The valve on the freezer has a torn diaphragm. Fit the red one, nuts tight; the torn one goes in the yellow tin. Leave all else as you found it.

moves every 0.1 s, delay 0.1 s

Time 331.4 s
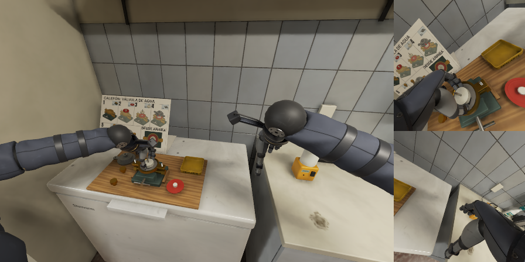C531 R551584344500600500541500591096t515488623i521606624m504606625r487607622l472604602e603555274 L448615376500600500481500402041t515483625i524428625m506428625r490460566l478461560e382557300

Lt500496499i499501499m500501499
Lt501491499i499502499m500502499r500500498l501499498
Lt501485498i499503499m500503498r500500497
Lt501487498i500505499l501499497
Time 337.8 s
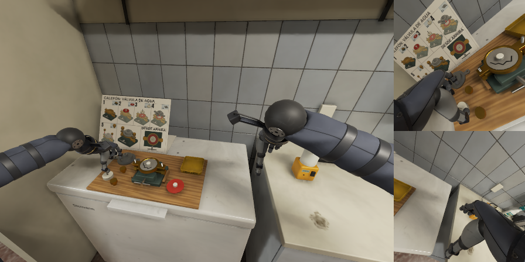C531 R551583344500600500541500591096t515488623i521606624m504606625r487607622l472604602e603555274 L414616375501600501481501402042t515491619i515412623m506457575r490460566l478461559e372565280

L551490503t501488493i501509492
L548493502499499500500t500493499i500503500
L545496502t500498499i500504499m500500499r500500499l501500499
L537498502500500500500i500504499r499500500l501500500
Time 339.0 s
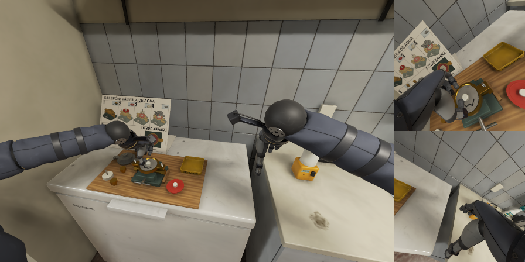C531 R551583344500600500541500591096t515488623i521606624m504606625r487607622l472604602e603555274 L448612376500600500481500402016t517476606i517432608m506457574r490459566l479461560e381557300

L499521500i501505500
L500517499t501496500i501505500
L500510500t500497500i500505500
Lt499502500i500505500
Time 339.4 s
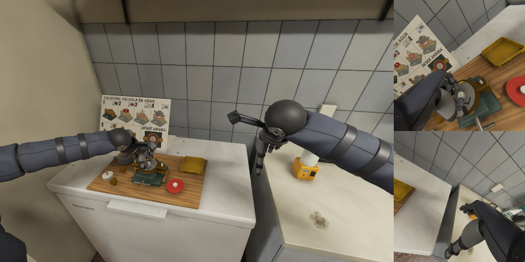C531 R551583344500600500541500591096t515488623i521606624m504606625r487607622l472604602e603555273 L447619376500600500481500402010t518472606i518438608m506457574r490460566l478461560e382557300

Li500505500
Lt500499499i500501499r500500499l500500499
Lt500495499i500502498m500500497r500500497l501500497
hold
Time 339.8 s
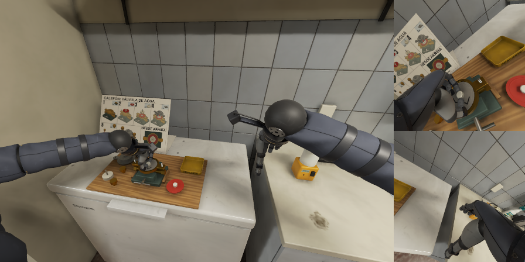C531 R551583344500600500541500591096t515488623i521606624m504606625r487607622l472604602e603555274 L447620377500600500481500402008t517473606i518442608m506457574r490459566l478461560e382558300

Li500503499m500500497r500500497l501499497
Lt500499499i500503499m500500497r500500497l500500497
Li500502500m500500497r500500497l500500498
Lm500500497r500499498l500499498
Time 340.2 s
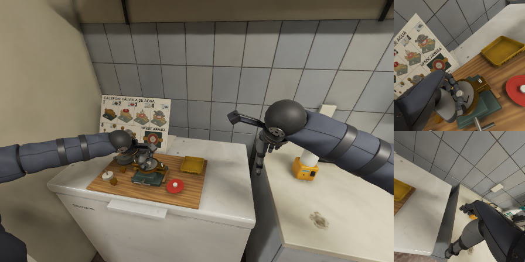C531 R551583344500600500541500591096t515488623i521606624m504606625r487607622l472604602e603555274 L447620376500600500481500402005t517469606i518441607m506457571r490460562l479460556e382558300

L500499500l500499499
L500498500
L500495500
L500491499
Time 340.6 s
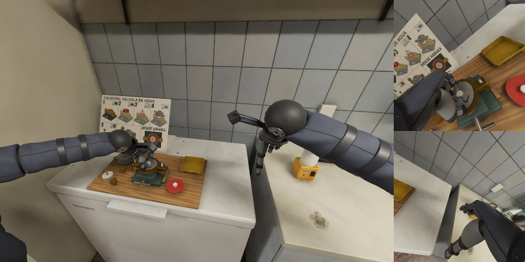C531 R551583344500600500541500591096t515488623i521606624m504606625r487607622l472604602e603555274 L447619376500600500481500402005t517469606i518441608m507457568r490459560l478460554e382557300

L500487499
L500486500
L501489500t500499500i501504498
L500495500
